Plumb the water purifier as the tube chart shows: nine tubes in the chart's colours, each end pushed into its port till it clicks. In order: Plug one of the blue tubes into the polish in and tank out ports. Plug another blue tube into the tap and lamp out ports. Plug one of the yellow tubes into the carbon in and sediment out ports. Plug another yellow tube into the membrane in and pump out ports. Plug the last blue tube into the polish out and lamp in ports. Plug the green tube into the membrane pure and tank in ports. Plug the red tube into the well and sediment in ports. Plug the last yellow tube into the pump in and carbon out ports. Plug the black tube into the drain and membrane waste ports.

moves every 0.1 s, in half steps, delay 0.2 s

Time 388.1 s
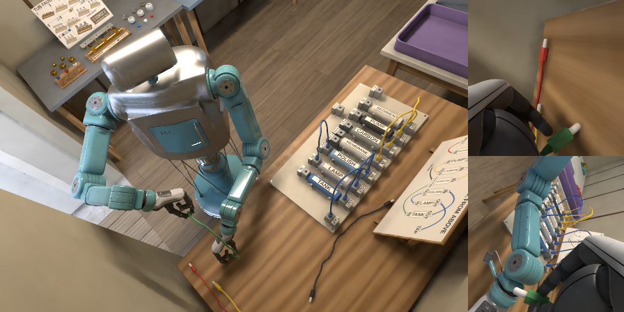C561 R423710313528588462580500560002t515535624i516560625m506545563e333696338 L444779285529582451584503554017t515476624i515431625m507456574e479743386

hold
L501500502497498503500
L501500504494492508500
L501502508492486513500
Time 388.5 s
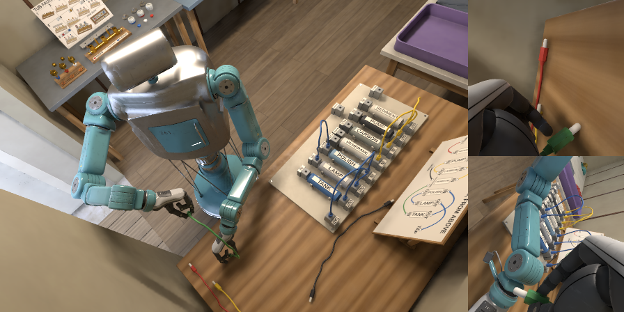C561 R423710313528588462580500560002t515535624i516560625m506545563e333696338 L444779285529582451584503554017t515476624i515431625m507456574e479743386

L499502511489482516500e496516533
L498502513485480518500e501516535
L500500513485482518500e499514536
L499500511490486514500e497510528
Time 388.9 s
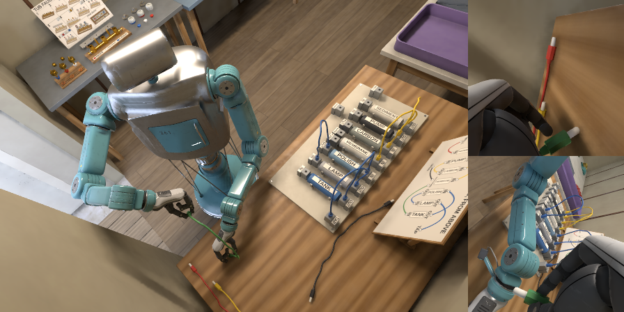C561 R423710313528588462580500560002t515535624i516560625m506545563e333696338 L443779287526582448578514561017t515476624i515431625m507456574e478746391

L500500506493490511500e496506518
L499502503
hold
L500500500
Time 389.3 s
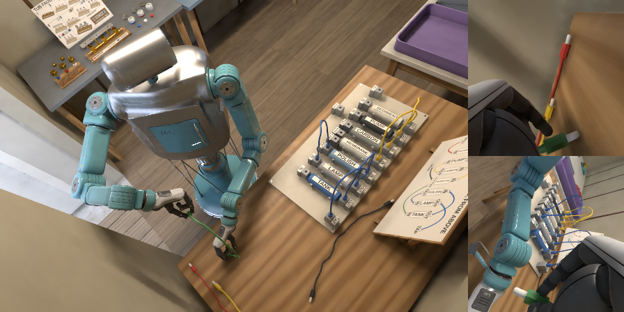C561 R423710313528588462580500560002t515535624i516560625m506545563e333696338 L443779289523580445569527567017t515476624i515431625m507456574e477748397

hold
hold
L499500498503502497500t500498500i500503500
L499500498505502496500t500496500i500505500
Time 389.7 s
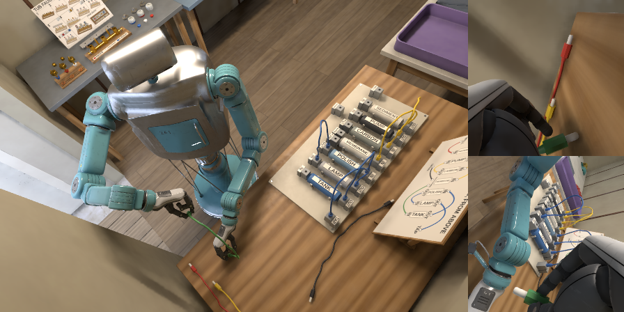C561 R423710313528588462580500560002t515535624i516560625m506545563e333696338 L443779289523580444568528568017t515476624i515431625m507456574e477749397

L499500498505502496500i500505500
Lt500497500i500505500
L500500500500500500500t500497500i500505500
Lt500497500i501505500
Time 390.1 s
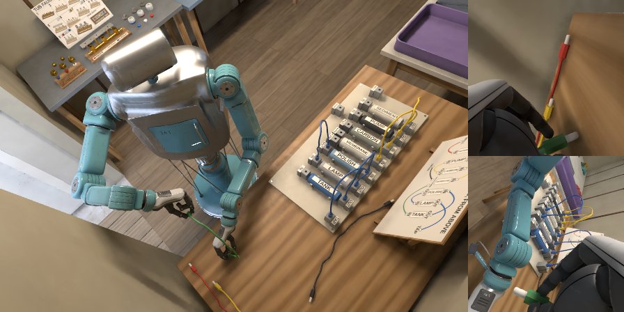C561 R423710313528588462580500560002t515535624i516560625m506545563e333696338 L443779289524581446570524567012t515472624i515435625m507456574e478748396

Lt500497500i501506500
Lt500497500i501506500
Lt500501500i500502499
Lt500494498i501507497m500500499
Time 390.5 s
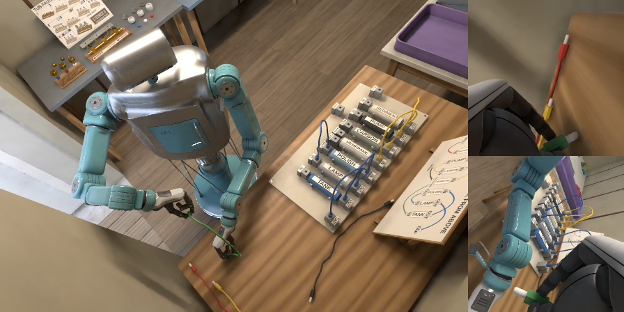C561 R423710313528588462580500560002t515535624i516560625m506545563e333696338 L443779289524581446570524567006t515470624i516440626m507456574e478748396

Lt501487496i502512495m500500497
L502498499t502482494i503515494
R493500498497502499500 L504492501499504498500m500500497
R482498497492504496500 L509482501497506497500t502484495m500500497
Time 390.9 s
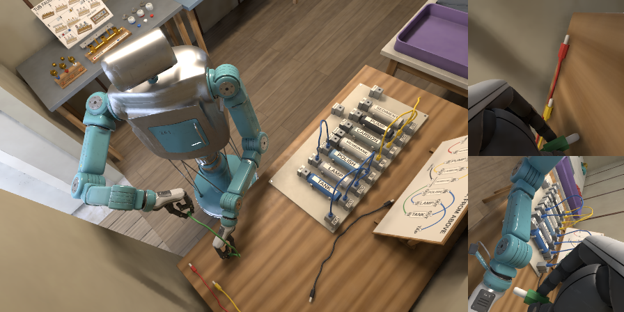C561 R423710313528588462580500560002t515535624i516560625m506545563e333696338 L443779289524581446570524567005t515469624i516443625m507456573e478748396

R466498494487510494500 L513466502494510496500m500500497
R451498493482514491500 L516450503493516492500m500500497
R440498491479516488500 L513434506490522489500
R433498489475518487500 L507424508490524489500m500500497
